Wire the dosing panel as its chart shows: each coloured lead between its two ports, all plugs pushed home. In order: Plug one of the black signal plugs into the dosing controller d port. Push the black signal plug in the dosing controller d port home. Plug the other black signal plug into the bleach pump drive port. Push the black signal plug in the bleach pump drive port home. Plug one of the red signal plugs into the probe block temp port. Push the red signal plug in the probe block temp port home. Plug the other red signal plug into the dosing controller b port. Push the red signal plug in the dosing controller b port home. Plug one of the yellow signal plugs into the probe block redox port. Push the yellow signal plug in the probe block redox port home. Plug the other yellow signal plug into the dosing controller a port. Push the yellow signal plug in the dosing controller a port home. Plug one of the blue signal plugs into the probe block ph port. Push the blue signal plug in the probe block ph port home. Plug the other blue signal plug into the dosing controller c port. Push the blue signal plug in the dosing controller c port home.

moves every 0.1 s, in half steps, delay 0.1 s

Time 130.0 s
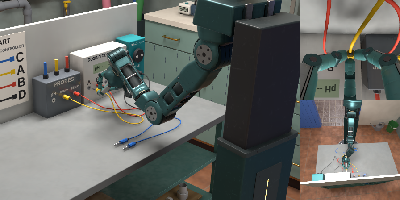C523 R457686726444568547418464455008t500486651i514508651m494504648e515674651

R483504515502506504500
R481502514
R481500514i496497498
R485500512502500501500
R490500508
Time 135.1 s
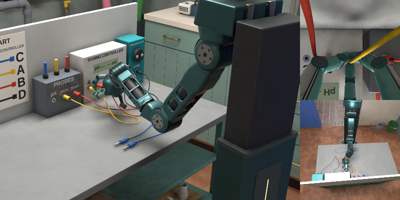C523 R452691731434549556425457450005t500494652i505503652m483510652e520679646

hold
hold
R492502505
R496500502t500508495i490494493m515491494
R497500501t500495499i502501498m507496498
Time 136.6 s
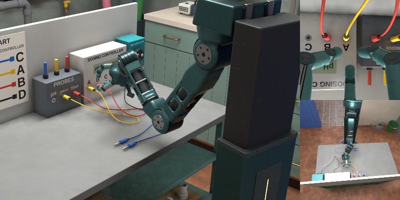C523 R459677723430551550429458443032t500476653i521512653m479512653e522680646

R525506450500462493500
R525510450500462493500
R527512451500462493500
R528512449500462493500
R528516449498462492500
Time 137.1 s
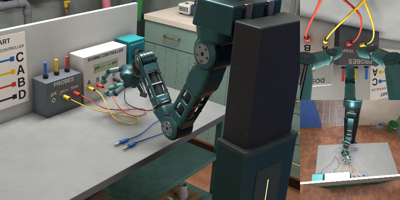C523 R465678708421556525449462423031t500476653i521512653m479512653e531685642

R528516449498462492500
R527516451500462493500
R527518451500462493500
R527518451500462493500
R525518450500462493500
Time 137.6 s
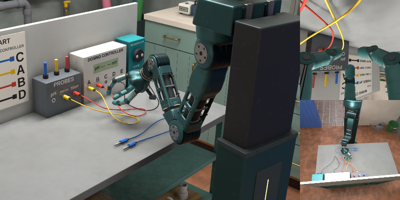C523 R473682694421562498475464410031t500476653i521512653m479512653e537687640

R525520450500462493500
R524520451500464493500
R525520454502464494500
R524520451500462496500
R527520451500462496500
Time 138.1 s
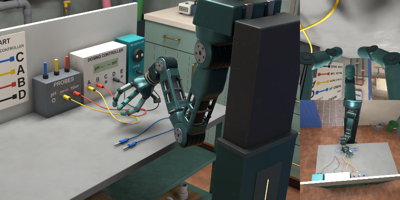C523 R479687681430566473503466406031t500476653i521512653m479512653e541689637

R527520451500462493500
R526520452500462493500
R523520453499464494500
R522518457500466496500
R518514464500472496500
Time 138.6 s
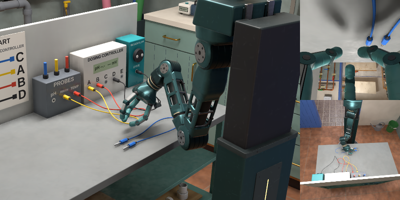C523 R486693667446570452533465412031t500476653i521512653m479512653e544690634

R513510475499480497500
R507506485498490499500
hold
R500500500
hold
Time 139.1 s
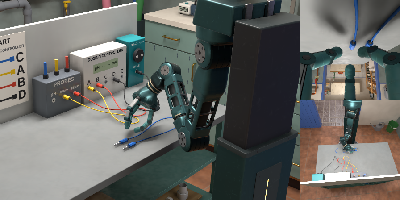C523 R490695661456571445545464418031t500476653i521512653m479512653e544690632

R498500499
R491508480499504502500
R483518463498510503500
R480528457496512502500
R481534462496510502500
R487534475499506502500
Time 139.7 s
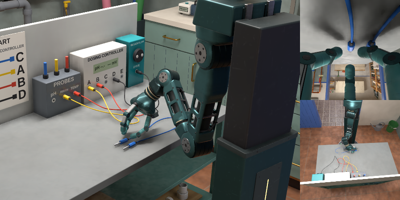C523 R486699655451569446540463416031t500476653i521512653m479512653e546692625

R493528488
R498518496
hold
Rt500497501
hold
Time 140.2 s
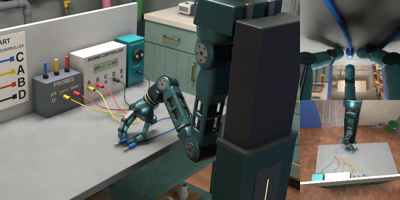C523 R485703652449568448539464415028t500479651i519511652m479512653e549692620

Rt500500502i499500501m503498500
Rt500506502i494497501m505497500
R499508497t500502501i497498501m505497500
R498508499498500499500t500503501i497498501m505497500
Ri499499500m503499499
Rt500504498i495497497m506496496
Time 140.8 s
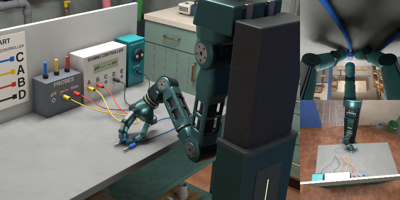C523 R485703652449568448539464415017t500485652i515508652m485509653e549692620

R498502499t500507496i490494494m510494494
R497478501t500508495i488493493m510494494
R493448503499502502500t500508496
R482420513502508504500t500505498i493496497m499501501
R471410519504516505500m497502502
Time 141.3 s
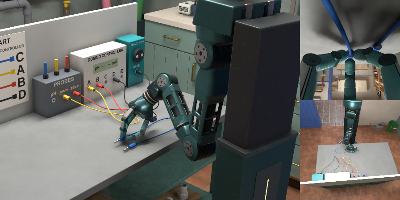C523 R484698653449568448539464415007t500486651i514508651m495503647e548692622

R457422527502526504500
R447444530500534504500t500504498i495497497
R445464531500538504500t500503499i496497498m497501501
R446476532500538504500
R447482530499540502500
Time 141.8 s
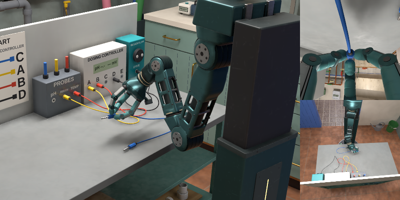C523 R473681660435567463518466408010t500486652i514508652m492505649e538689633

R448484529499540502500
R448484529499540502500i495497498
R450486527499538502500i496497498
R449488527499538502500
R449490527498540503500i496497498
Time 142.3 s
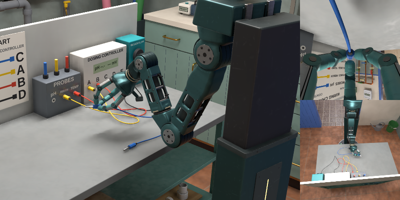C523 R459677668425565487486465407012t500485652i514508652m490506650e529687634

R449492527498540503500i496497498
R449496527501540503500
R449498527501538503500
R449500527499540502500i495497498m501500500
R450500527499540502500i496497498
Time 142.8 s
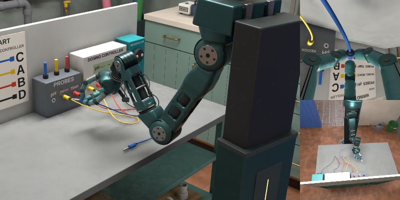C523 R446675676424563513456463418012t500485652i514508652m490506650e519683633

R451500525500540500500i496497498
R452504524500538500500i496497498
R452508526498538499500i496497498
R453526529496536495500
R456542531494534494500
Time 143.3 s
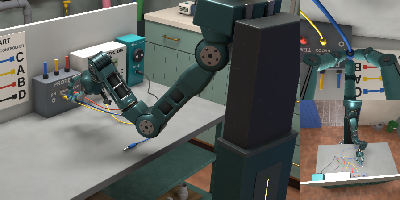C523 R433676684432563538430462439011t500485652i514508652m491505650e506676633

R467548526494524494500t500505498i495496497
R480542520493514496500i493495497m502499499
R491526511t500506497i492495496m503498498
R500510504498502499500t500505498i494495497m502499499
Rt500503498i496497498m498501501
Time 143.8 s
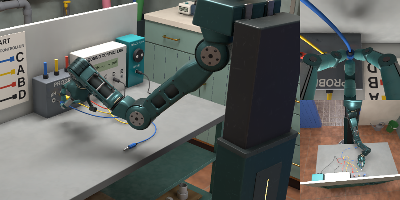C523 R426686690443568546419463455010t500486652i514508652m492505649e499670634

Rt500503499i496497498
Ri496497498
Ri496497498
R496500502498500499500
R489502510494502494500
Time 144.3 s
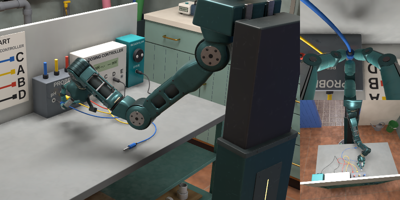C523 R426687690444568547418464455011t500485652i514508652m490505650e499670634

R483504515494504494500
R482502517496502495500
R483502515
R484498514
R488500511t500504498i497497498
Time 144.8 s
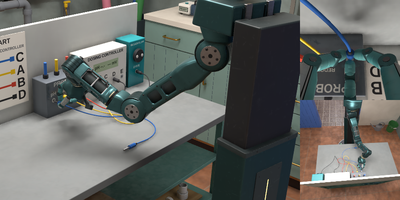C523 R422687694447572545417465457012t500485652i514508652m490506650e494665637

R492500509
R494500506
R495498504i496496498
R495500504i496496498
R495500504t500504498i495496498m501499500
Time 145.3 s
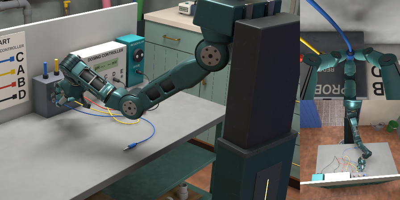C523 R420687695447572545416465457012t500485652i514508652m490506650e493663638

R495500504t500505498i494495497m502499499
Rt500506497i493494496m503498498
Rt500507497i491494496m504498498
Rt500508496i490493495m504498498
Rt500509496i490493495m503498498
R497500501t500504498i495496497m501499499
R500500500t500499500i501500500m499500500
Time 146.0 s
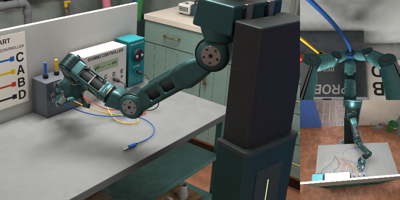C523 R420687696447572545416465457008t500486651i514508652m494504648e493663639

R501500498m498501501
R502500497t500499500i501501500m497502501
R506502494502500504500t500498500i501501500m497502501
R510508492508500510500t500497500i502501500m497502501
R512512489515500517500t500495500i504502500m495503501
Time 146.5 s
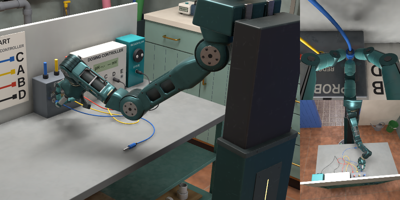C523 R421687695446570546417464457014t500483652i516509652m491505649e493664638

R513516487521500523500t500494500i505503500m492505502
R513516487520498525500t500495500m491505502
R512514489516498520500m493504502
R509508494510500514500m495503502
hold
